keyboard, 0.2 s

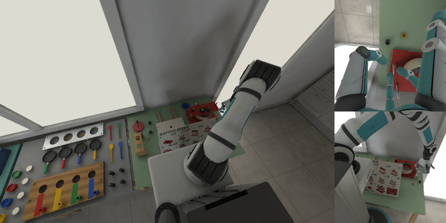R 487 848 564, 0 100 0, -85 0 53, 34, tips 0 -25 133, 111 -36 131, 14 20 133, -15 20 133, -112 -36 130. Base. Camera 1795, 0 83 56, 100 0 0

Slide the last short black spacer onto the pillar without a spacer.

> d11 f41 s11 e3 x1
